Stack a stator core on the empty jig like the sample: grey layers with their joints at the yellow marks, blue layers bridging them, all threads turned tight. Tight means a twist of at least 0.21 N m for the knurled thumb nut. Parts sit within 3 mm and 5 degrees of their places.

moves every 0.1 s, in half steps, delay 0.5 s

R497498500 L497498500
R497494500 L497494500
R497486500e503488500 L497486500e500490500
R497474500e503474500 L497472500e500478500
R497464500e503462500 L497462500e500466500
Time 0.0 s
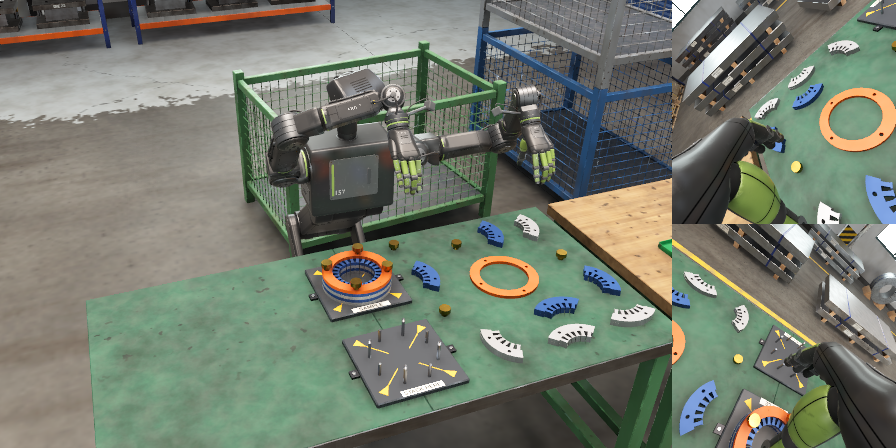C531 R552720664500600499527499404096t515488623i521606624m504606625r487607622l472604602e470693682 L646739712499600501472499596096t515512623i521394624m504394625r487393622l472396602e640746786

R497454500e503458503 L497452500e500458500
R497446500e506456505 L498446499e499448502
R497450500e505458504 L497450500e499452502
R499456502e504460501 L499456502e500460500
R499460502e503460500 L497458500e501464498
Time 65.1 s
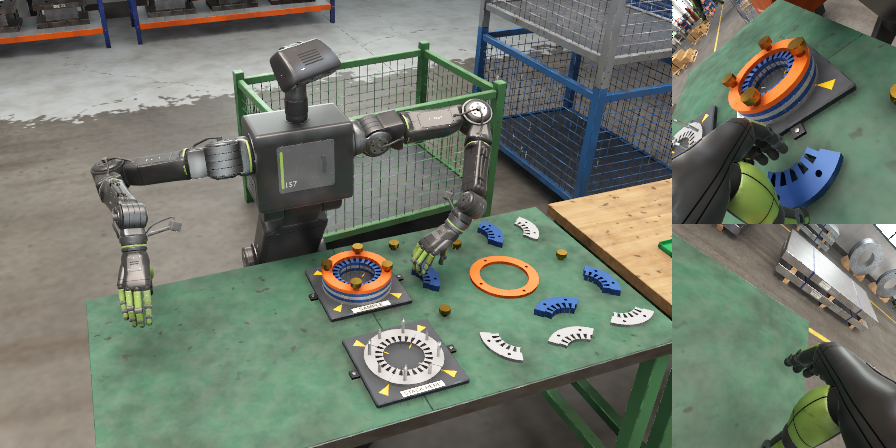C531 R387761579500600500517500401096t515488623i521606624m504606625r487607622l472604602e347720670 L569790664495600508593502537065t515493624i521413625m504413626r488413622l473412610e605704729

L500500497
hold
L501500498
hold
hold
L497512497502498501500
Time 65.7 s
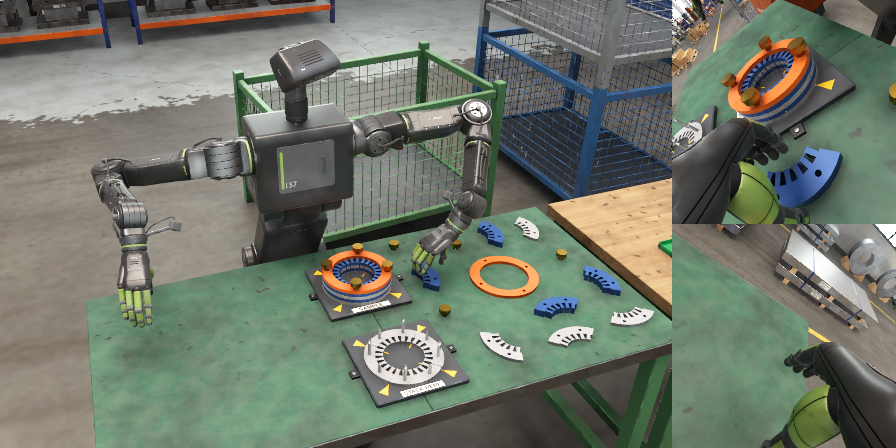C531 R387761579500600500517499401096t515488623i521606624m504606625r487607622l472604602e347720670 L568790664495600508593501537065t515493624i521413625m504413626r488413622l473412610e605704729

L495526496503498503500
L496528499
L497522500
L499516502
L500510500
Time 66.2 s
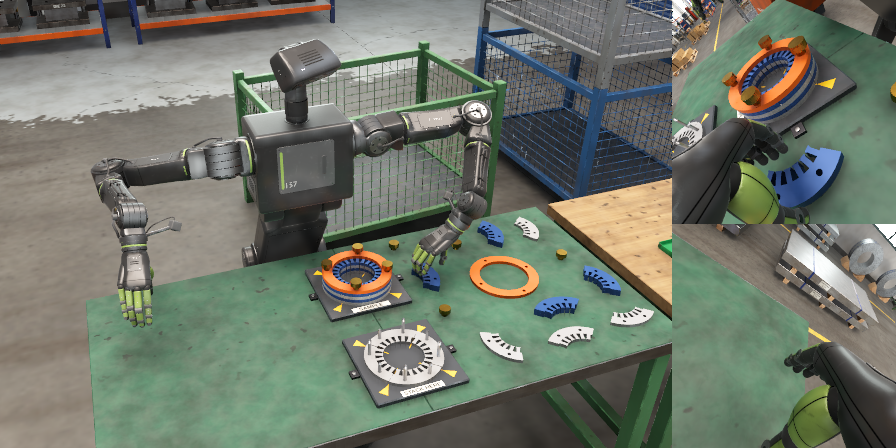C531 R387761579500600500517500401096t515488623i521606624m504606625r487607622l472604602e347720670 L569790664495600508593501537065t515493624i521413625m504413626r488413622l473412610e605707729

hold
hold
Lt500494500i500506500m500506500r500506500l500503500
Lt500488500i500512500m500512500r500512500l500509500
Lt500488500i500512500m500512499r500512500
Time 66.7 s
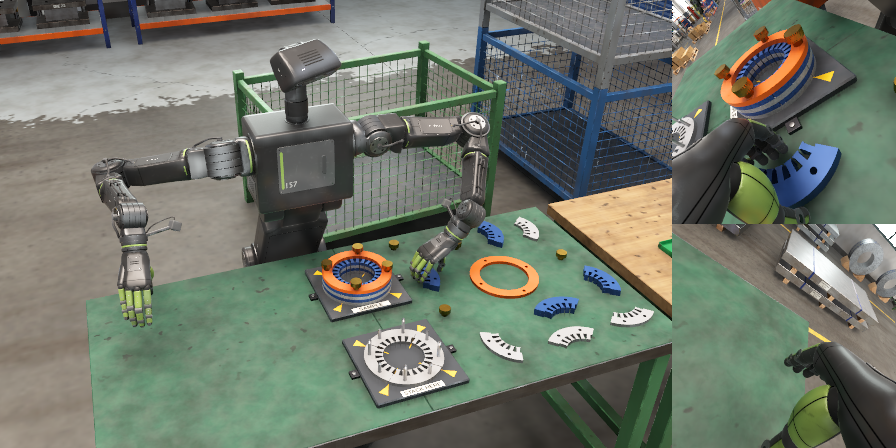C531 R387761579500600500517500401096t515488623i521606624m504606625r487607622l472604602e347720670 L568797664494599509592502538065t515493624i521413625m504413626r488413622l473412610e604716730

Lt500494500i500512500m500513499r500504500l499505498
Lt500503500i500512500m500512500r500498500l499506499
Lt500492499i500503499m500499500r500502499
Lt501480497i500504498m500498499l500504500
Lt501471495i500505498m500499498r500503499
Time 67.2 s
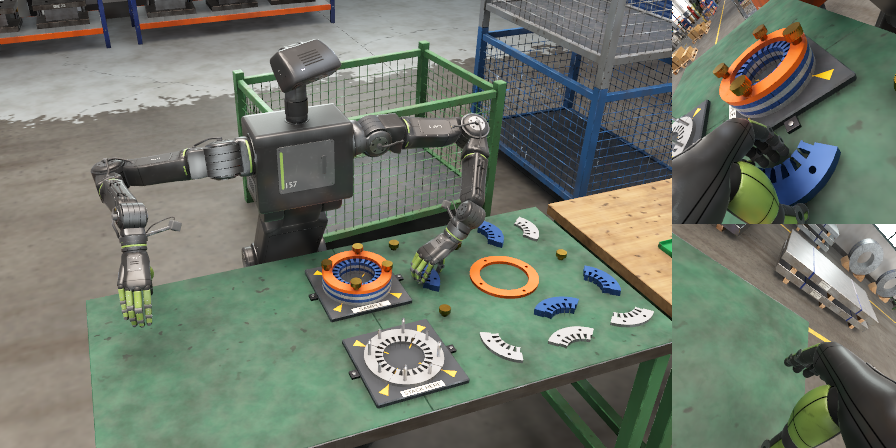C531 R387761579500600500517500401096t515488623i521606624m504606625r487607622l472604602e347720670 L568797664494599509592502538050t515487624i521422625m504422626r488420622l473420611e604716730

L500496500t501476495i500509498m500504498r500503500
L498482499t501477495i500515497m500509498l500503500
L496466489500496500500
L490460454500488500500t500478495
L482462421500480500500t500477495m500507498r500504499
